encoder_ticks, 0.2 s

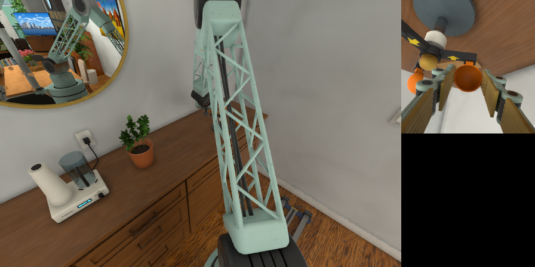R joints 36 46 106 -130 25 148, 760 -674 168, 35 -66 -66, 87 49 -3, 48. Torso joints 250. Camera 42 149 778, 56 -56 -61, -70 -71 0
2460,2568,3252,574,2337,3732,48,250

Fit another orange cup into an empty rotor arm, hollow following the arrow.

2460,2569,3252,573,2338,3733,70,250
